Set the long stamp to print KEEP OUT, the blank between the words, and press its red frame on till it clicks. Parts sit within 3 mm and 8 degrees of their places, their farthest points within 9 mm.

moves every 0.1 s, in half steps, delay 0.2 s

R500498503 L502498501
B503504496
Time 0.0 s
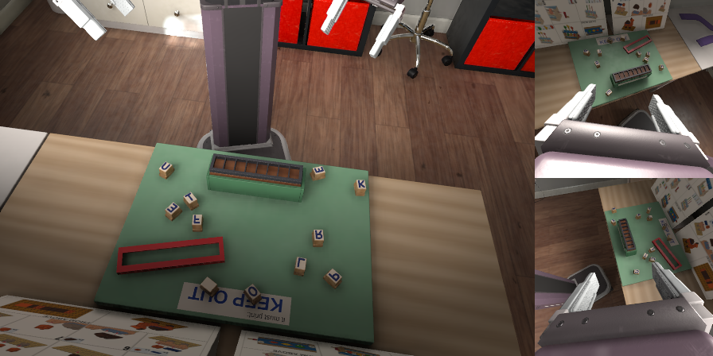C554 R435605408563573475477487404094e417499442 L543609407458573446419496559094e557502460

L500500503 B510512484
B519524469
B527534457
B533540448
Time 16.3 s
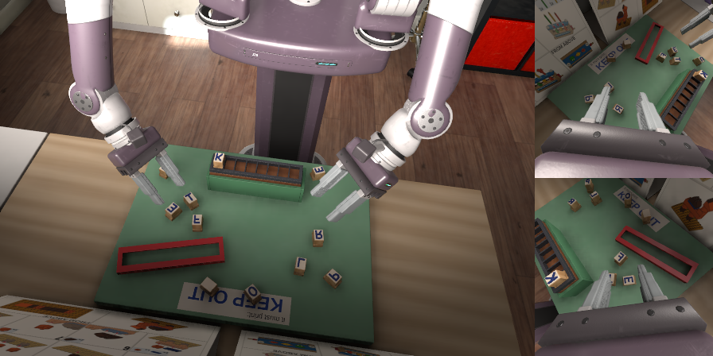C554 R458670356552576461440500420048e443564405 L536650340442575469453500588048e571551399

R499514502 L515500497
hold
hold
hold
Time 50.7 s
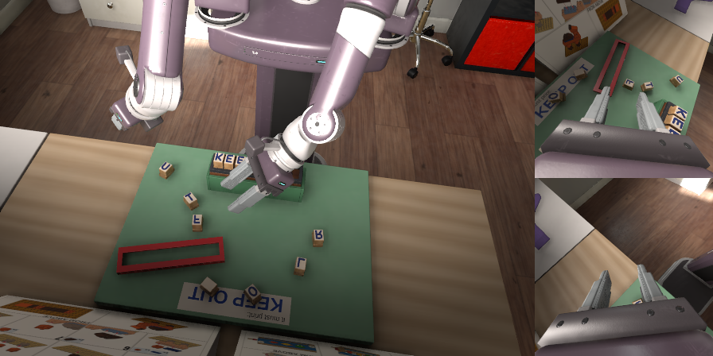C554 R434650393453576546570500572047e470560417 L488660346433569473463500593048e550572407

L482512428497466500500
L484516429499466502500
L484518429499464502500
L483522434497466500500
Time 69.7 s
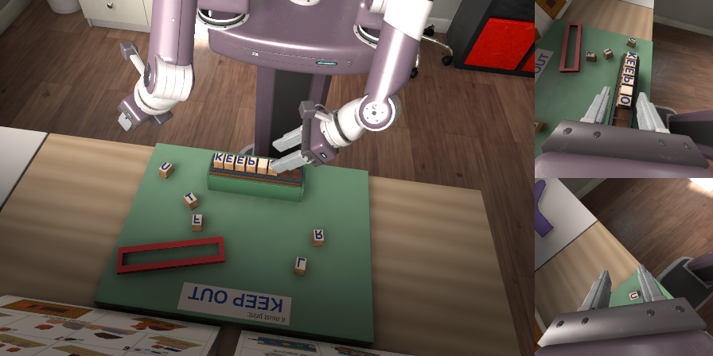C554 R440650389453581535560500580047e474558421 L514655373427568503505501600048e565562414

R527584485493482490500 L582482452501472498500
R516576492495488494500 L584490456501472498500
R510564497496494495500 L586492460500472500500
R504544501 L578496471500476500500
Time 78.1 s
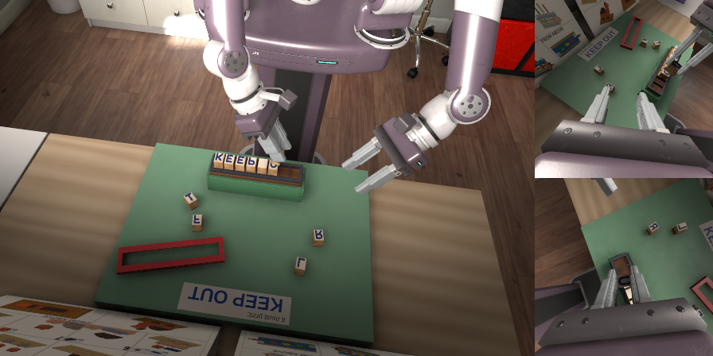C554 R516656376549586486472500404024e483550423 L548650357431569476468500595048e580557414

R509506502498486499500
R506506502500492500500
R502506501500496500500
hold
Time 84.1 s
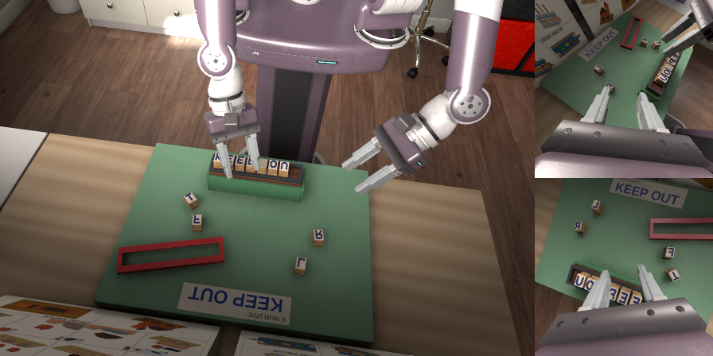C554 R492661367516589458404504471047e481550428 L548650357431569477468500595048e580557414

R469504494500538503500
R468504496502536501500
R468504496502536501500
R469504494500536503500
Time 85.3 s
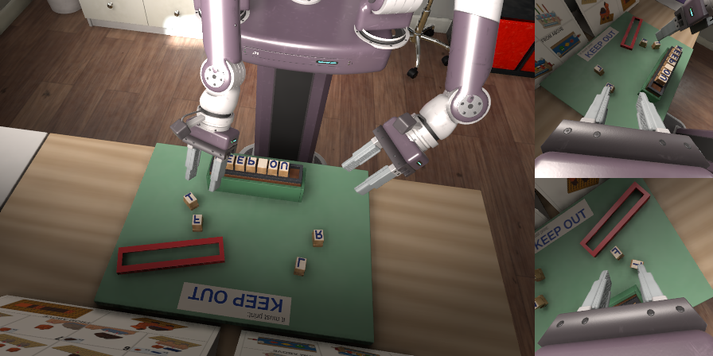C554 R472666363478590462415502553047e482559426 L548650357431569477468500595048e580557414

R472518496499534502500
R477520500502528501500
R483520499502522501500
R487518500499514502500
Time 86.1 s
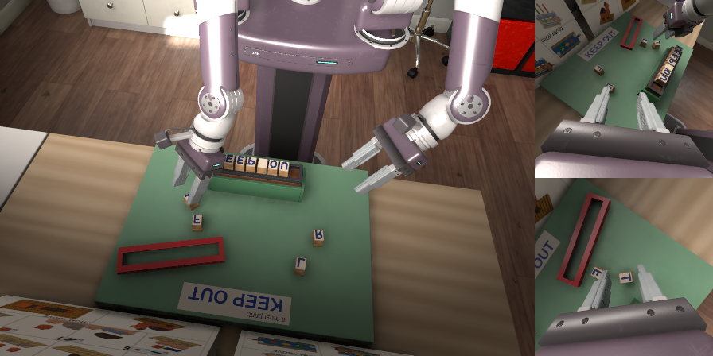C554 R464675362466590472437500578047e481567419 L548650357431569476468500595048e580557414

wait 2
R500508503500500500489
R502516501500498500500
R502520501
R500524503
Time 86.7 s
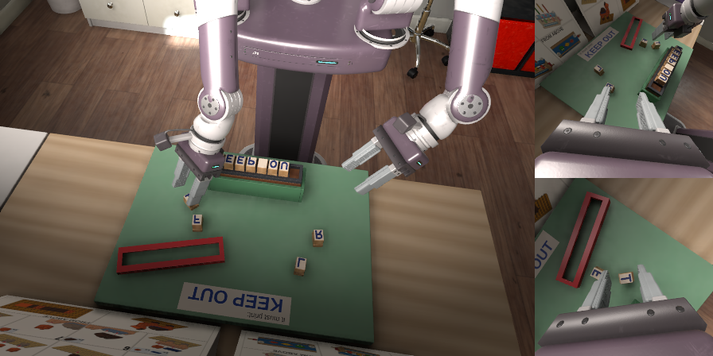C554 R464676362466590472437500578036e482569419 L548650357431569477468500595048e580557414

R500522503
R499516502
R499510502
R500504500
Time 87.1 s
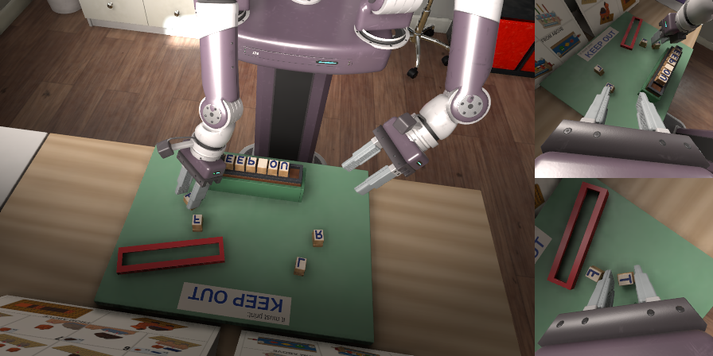C554 R464681362466590472437500577036e482572417 L548650357431569477468500595048e580557414

hold
hold
R500498503497500500484
hold
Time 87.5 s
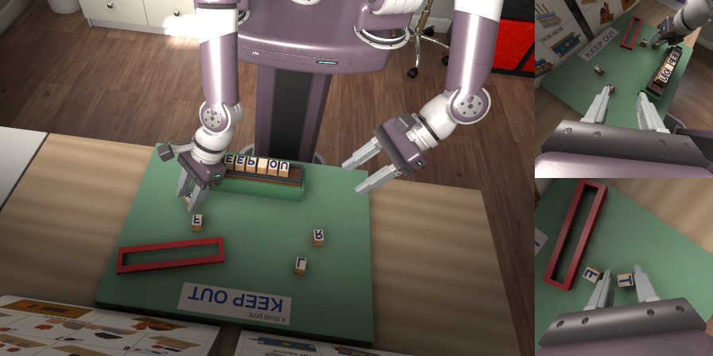C554 R464682362466590472437500577036e482573417 L548650357431569477468500595048e580557414

R499498502500498500500
R499500502
R499500502500500500500
hold
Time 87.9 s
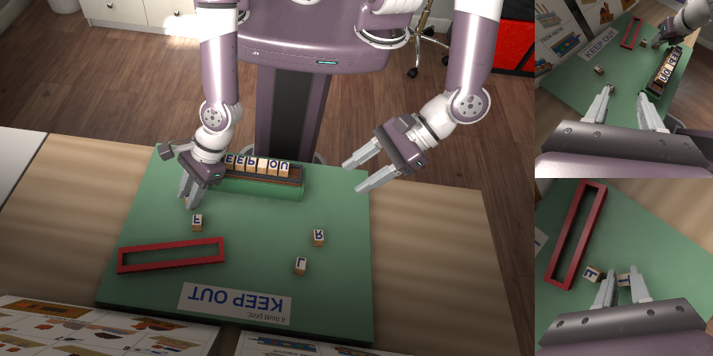C554 R464682362466590471436501577024e482573418 L548650357431569477468500595048e580557414

hold
R500486503
R503470502500498500500
R508456503500490500500
R515448504500482500500
R524452505499474502500
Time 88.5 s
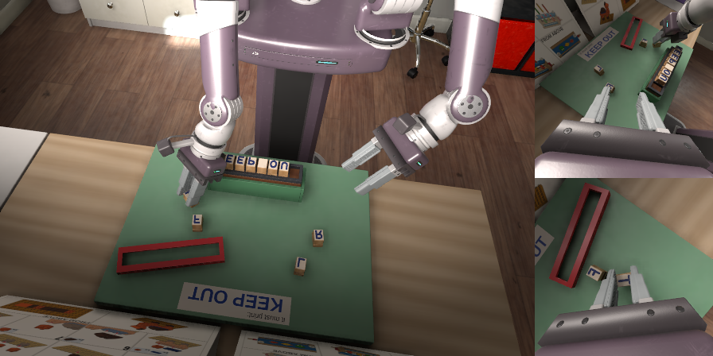C554 R465677362467589470434501575024e482569420 L548650357431569477468500595048e580557414

R529458505499468502500
R531466506499466502500
R532470504497466500500
R532476504497464500500
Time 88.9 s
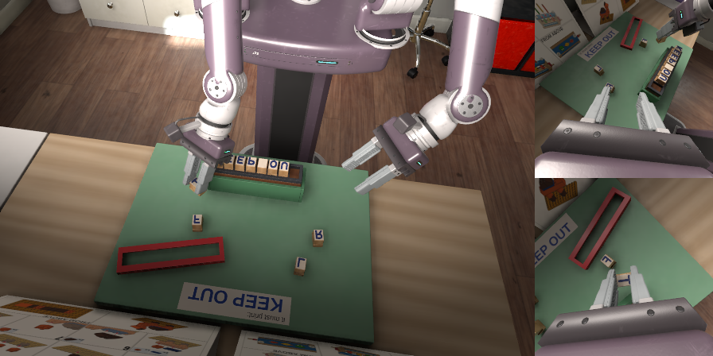C554 R471667363474589462418501558024e482561426 L548650357431569477468500595048e580557414

R532478507497464500500
R532480507499464502500
R534482508500464500500
R532486507500464500500
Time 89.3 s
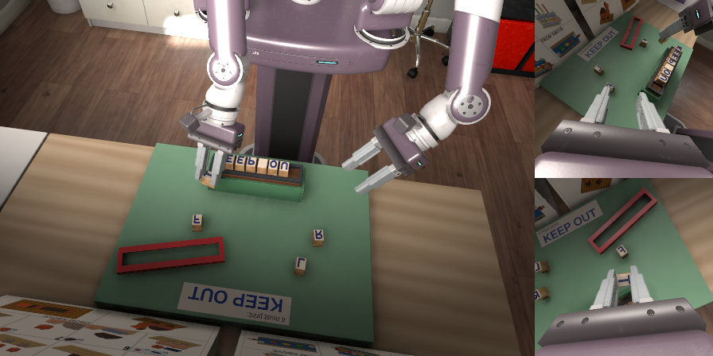C554 R478662364484588454406500533024e482557432 L548650357431569477468500595048e580557414

R532488507498464499500
R532488507500464497500
R532488507501464498500
R534490508501464498500
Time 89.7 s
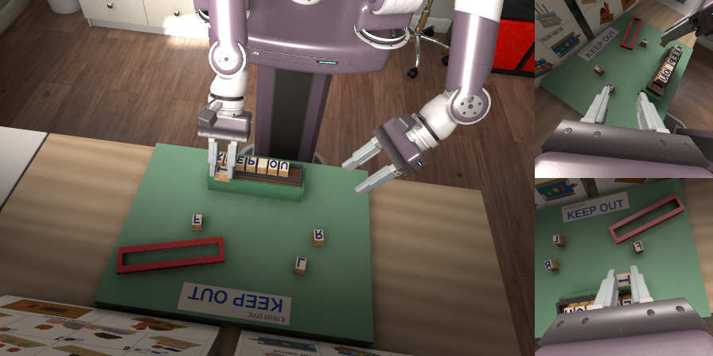C554 R486660365497587451400501507024e482554434 L548650357431569477468500595048e580557414

R534490508500464500500
R531490509500464500500
R533492510501464498500
R533492510501464498500
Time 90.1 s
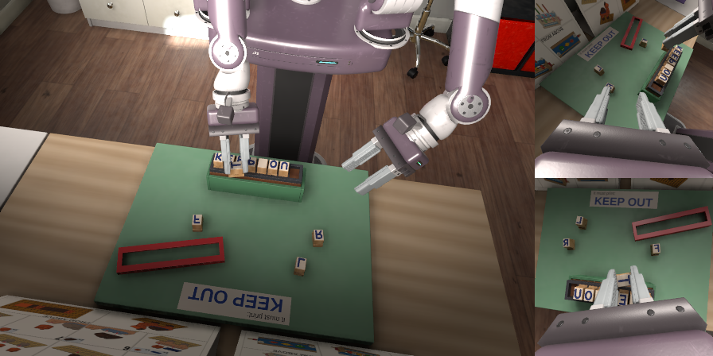C554 R493658366510588453402500479024e482551434 L548650357431569477468500595048e580557414

R533492510501462498500
R533494510500464500500
R531496509500466500500
R531494509501464498500
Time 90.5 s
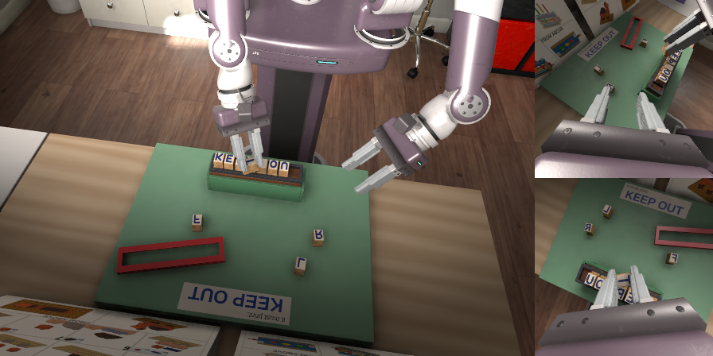C554 R500656368523588458412500453024e482549432 L548650357431569477468500595048e580557414

R533494510501462498500
R533496510500464500500
R531496512500464500500
R531496512500464500500
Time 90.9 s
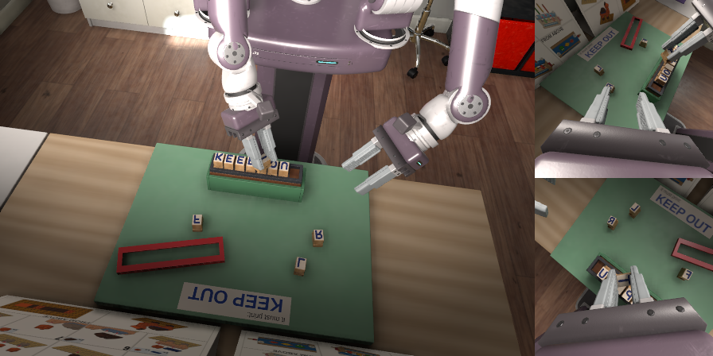C554 R508656370533588467428501430024e483548428 L548650357431569477468500595048e580557414

R531498512500464500500
R531500512500464503500
R531500512500464503500
R531502512500466503500
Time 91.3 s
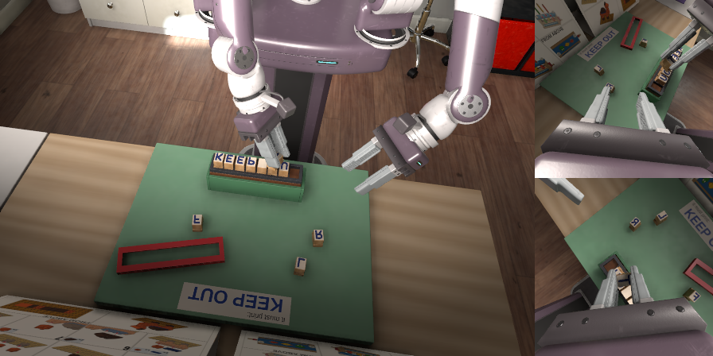C554 R515656372540589477451500413024e485548425 L548650357431569477468500595048e580557414

R531502512499466502500
R529504512500466500500
R523506510500472500500
R517506508500478500500
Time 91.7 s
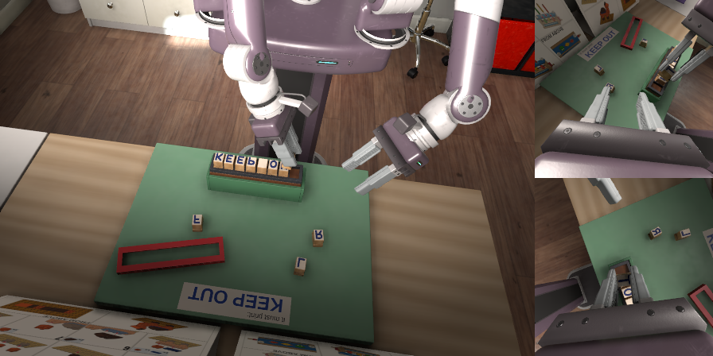C554 R522657374543590488475499403024e488549421 L548650357431569476468500595048e580557414

R512506507500484500500
R506506505500492500500
R503506502
R500502500498498499500
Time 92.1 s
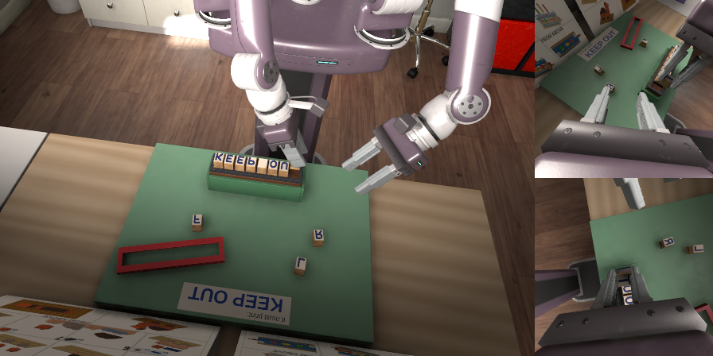C554 R525659375543590494487499401024e490551419 L548650357431569477468500595048e580557414

R499498502
hold
hold
hold
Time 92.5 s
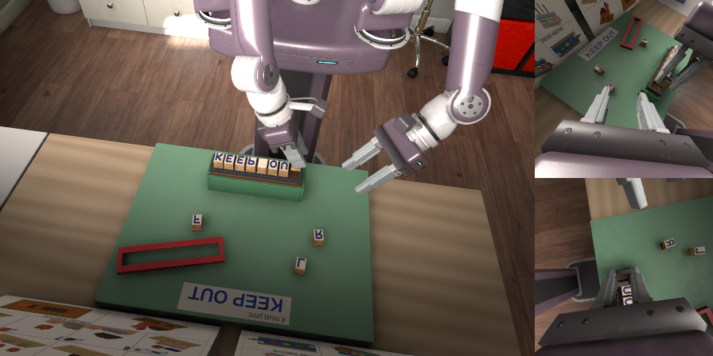C554 R525659375544590494488499401024e490551419 L548650357431569477468500595048e580557414

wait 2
R499504502
R499510502
R499516502
R499518502
R499518502
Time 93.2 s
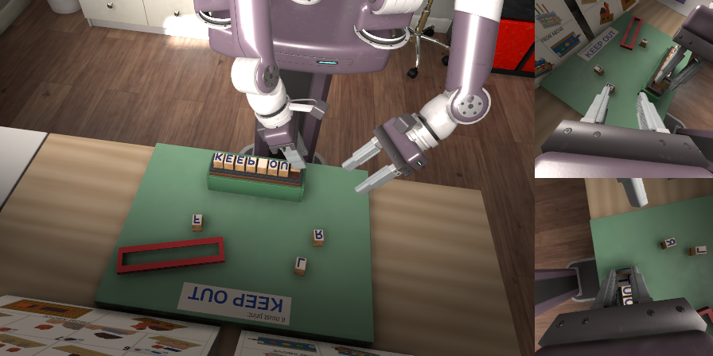C554 R525661375544590494488499401024e490553418 L548650357431569477468500595048e580557414

R499516502
R500514503
R500512503
R499512502
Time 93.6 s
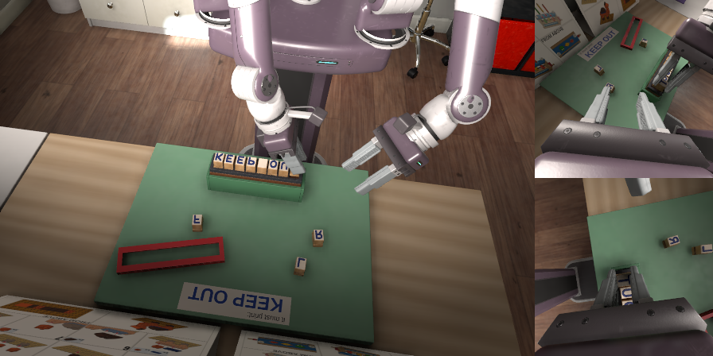C554 R525665375544590494488499401024e490556416 L548650357431569477468500595048e580557414

R499510502
hold
hold
R500500503500500500523
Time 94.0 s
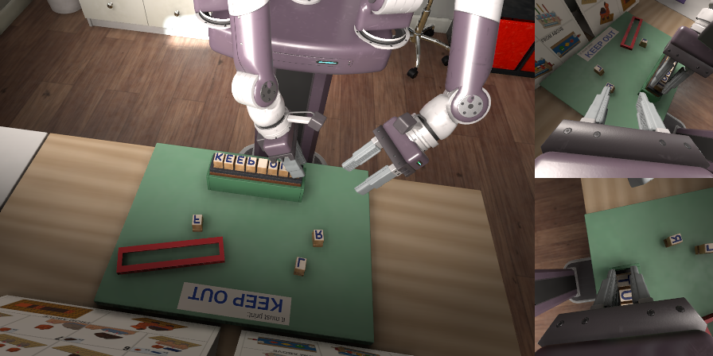C554 R525667375544590494488499401024e490557415 L548650357431569477468500595048e580557414

hold
hold
hold
hold
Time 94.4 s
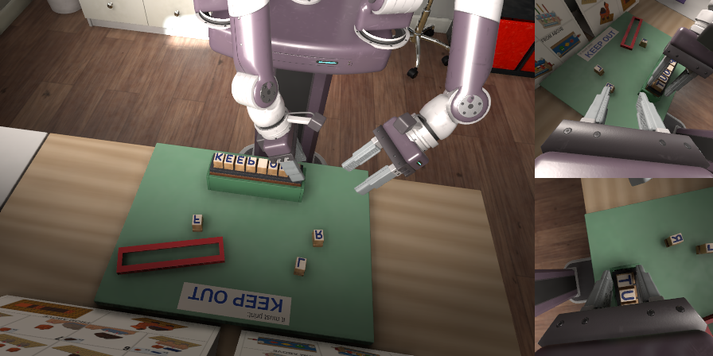C554 R525668375544590494488499401047e491557415 L548650357431569477468500595048e580557414

hold
R499486502 L493490500
R497472500500502500500 L482482497
R485458496500506500500 L460482492500502500500
R470450487500508500500e490482510 L440486487499504502530e476490482
R449456478500514500500 L425490480502506501500
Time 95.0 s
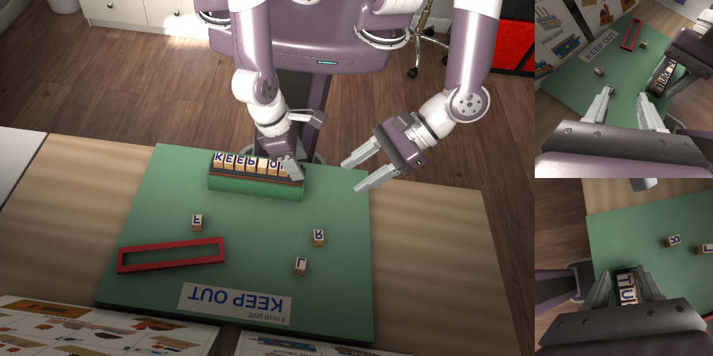C554 R525664375544590493487499401047e489553417 L545648356431569477468500595048e577556414

R431462472500522500500 L413496476504508501500
R418472472500526500500 L405500475502510501500
R412478473500526500500 L403504476502508501500
R410484479502528501500 L403506476503506500500
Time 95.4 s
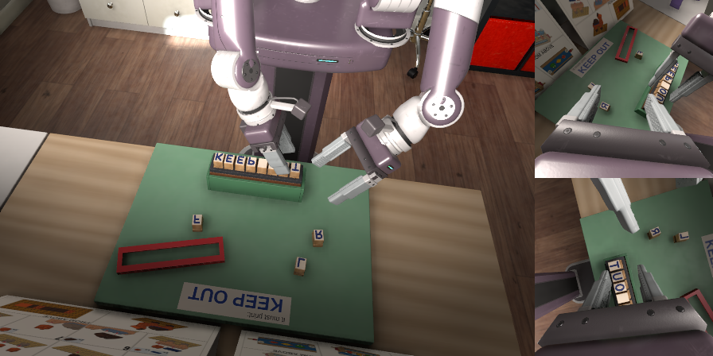C554 R512654370543590488474499403047e482548420 L528647351430569482473498596078e569557408

R409488481502528501500 L403510476500506500500
R407492487499528502500 L404514477500506500500
R408494492499528502500 L405516475500506500500
R407494497499528502500 L405518475
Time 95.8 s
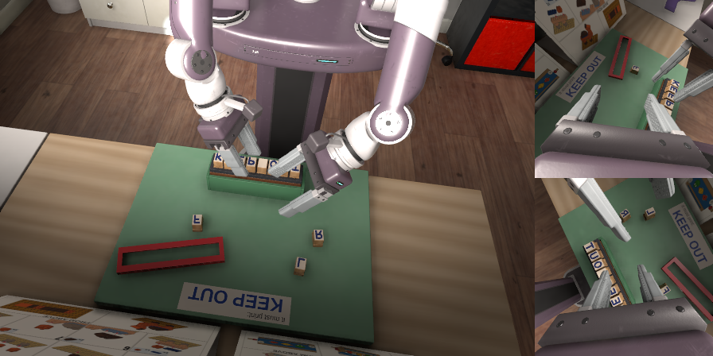C554 R492651365540589480455500411047e473547422 L506649345429569487479497598078e558562401

R406498501500528503500 L407522477499504502500
R407498507502526501500 L410526476497504500500
R409498511502526501500 L410530476496502502500
R423500512500524503500 L414536477495500504500
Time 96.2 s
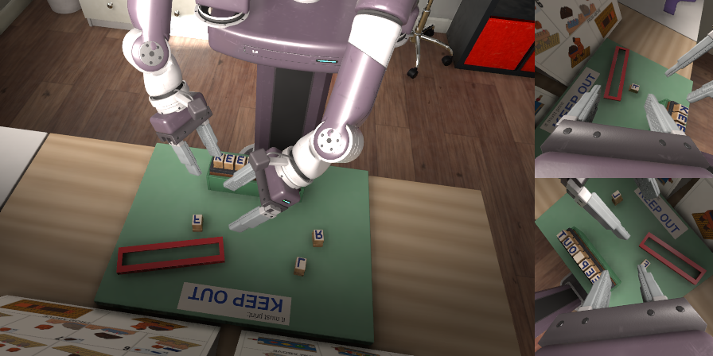C554 R471650364534590472437500422047e464546424 L485654339429570490483497598078e546572394

R437500513499520502500 L417544477495500504500
R456500512499514502500 L426550478495500504500
R473500509502508501500 L438554483
R490498507502504501500 L457554490496500502500
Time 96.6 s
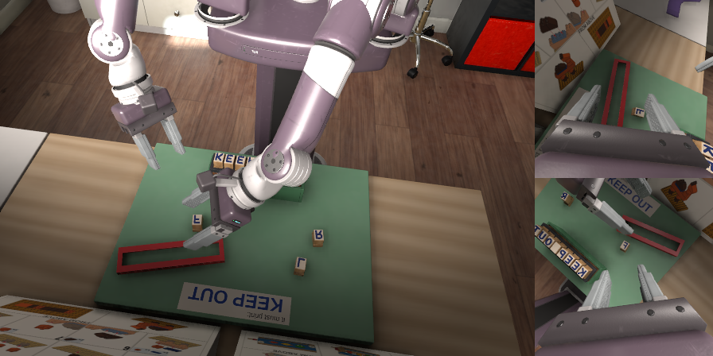C554 R455650366529589466425499434047e459546426 L466663334428569490485499599078e536587390

R500498503 L472550494
L488536496
L498524499
L502514501
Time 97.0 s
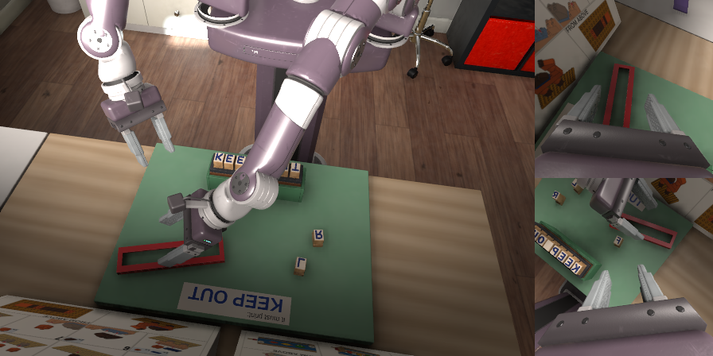C554 R453651367528590466424500436047e458546427 L457674332428568489485500599078e531600388

L500504500
hold
hold
hold
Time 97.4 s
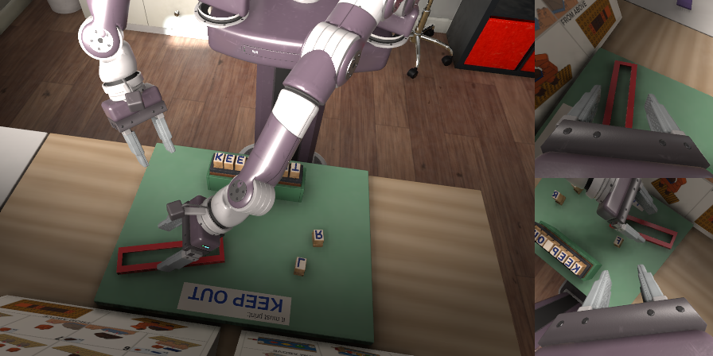C554 R453651367528590466424499436047e458546427 L457677331428568488485501599078e531602388

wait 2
L504496501
R504498501
hold
L503498502
hold
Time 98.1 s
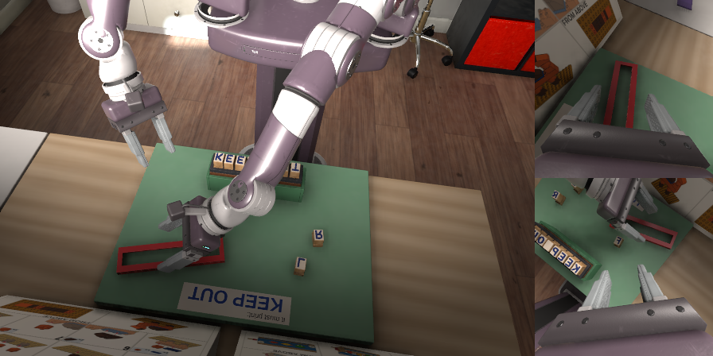C554 R453651367528590466424499436047e458546426 L457677331428568488485501599078e531602388

Re505508506 L503498502500500500489
L502506501
L502514501
L502518501
L502524501
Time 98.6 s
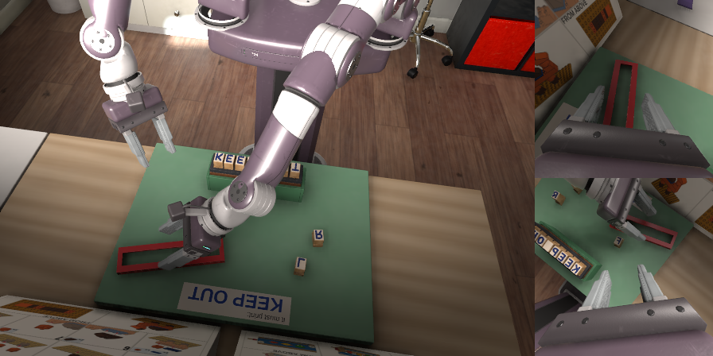C554 R453650367528590466424499436047e459547428 L457678331428568488485501599067e531604388

L502522501
L503516502499500502500
L503508502
L502504501
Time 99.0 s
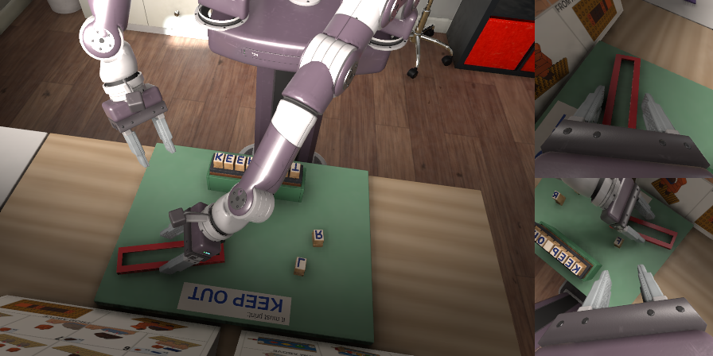C554 R453651367528590466424499436047e459547427 L457683331428568488485501599067e531608388

hold
hold
hold
L503500502500500500478
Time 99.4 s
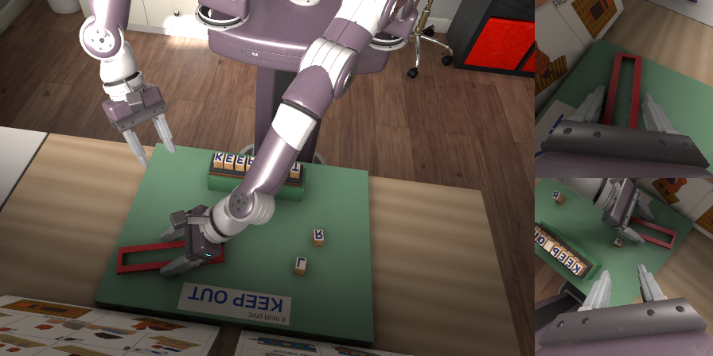C554 R453651367528590466424499436047e459547427 L457684331427568488485501599067e531609388

hold
hold
hold
hold
hold
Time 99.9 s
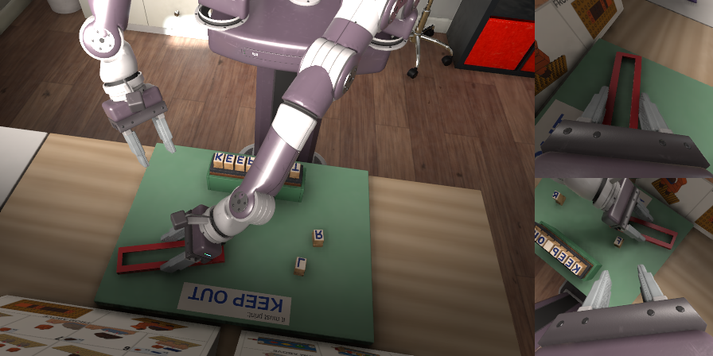C554 R453651367528590466424499436047e459547427 L457684331427567488485501599053e531609388

L503488502
L505474504
L507454508500502500500
L514440518
L528434532501506498500
L540434546503510500500
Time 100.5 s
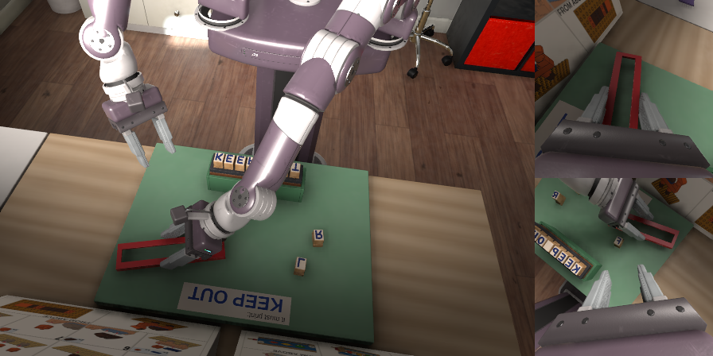C554 R453651367528590466424500435047e459547427 L458678332427568488485501599053e532600389

L550442556504514501500
L558450565504516498500
L562460570504514498500
L562466573503512500500
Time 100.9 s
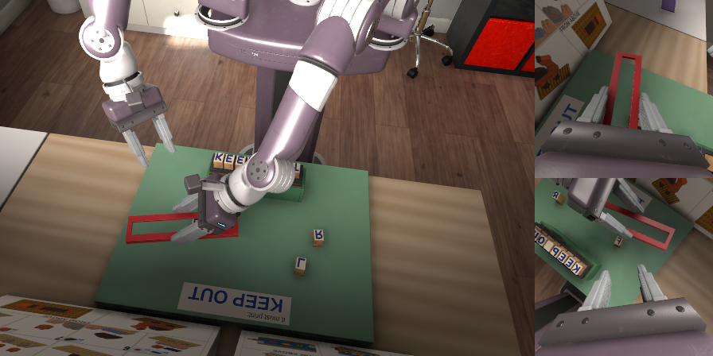C554 R453651367528590466424500435047e459547427 L467665342427568494492500600053e539582394

L564474574502512501500
L566480576502514501500
L567486577500512500500
L567492577500512500500
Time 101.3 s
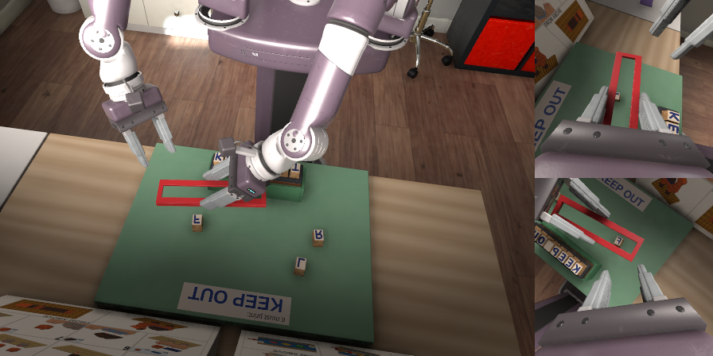C554 R453651367528590466424500435047e459547427 L481659358426568501500499600053e547570402

L560500569500510500500
L552504560500508500500
L540510546500508500500
L526514532
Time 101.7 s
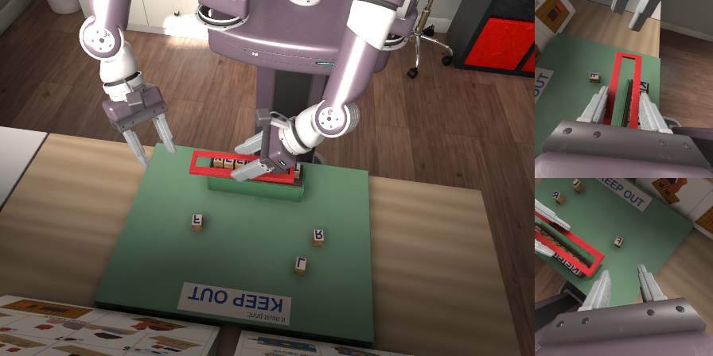C554 R453651367528590466424500435047e459547427 L495658373427568505507500600053e555564409

L514512518500504500500
L507506508
hold
L502500504
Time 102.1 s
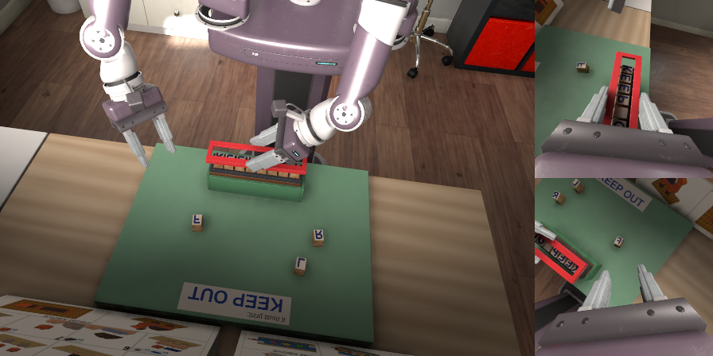C554 R453651367528590466424499436047e459547427 L499660378427568508511501599053e556564410

hold
hold
hold
hold
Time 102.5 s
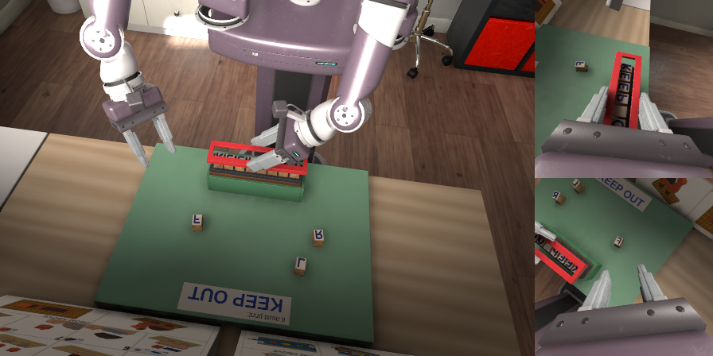C554 R453651367528590466424499436047e459547427 L499661379427568508511500599053e556564410

L500498500
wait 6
L500504503
L500510503
L502514501
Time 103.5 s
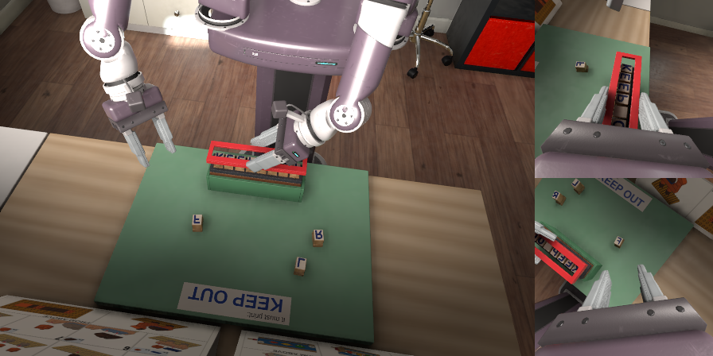C554 R453651367528590466424499436047e459547427 L499661379427568508511500599053e556565410

L500514500500498500500
L500512500
L502512501
L503512502
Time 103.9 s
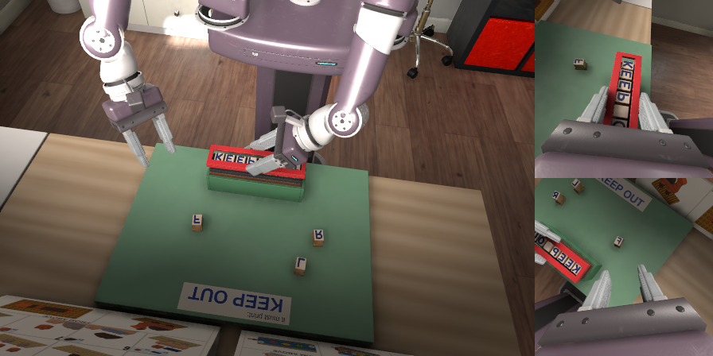C554 R453651367528590466424499436047e459547427 L499665378427568508511500599053e555567408

L502514504
R502498501 L502518504
L503518502
hold
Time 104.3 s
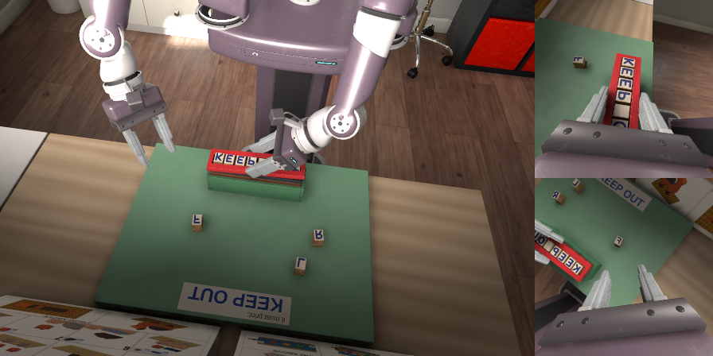C554 R453651367528590466424499436047e459547427 L499667378427568507511501599054e555569408

hold
hold
L502508504
L502502504
L502496504
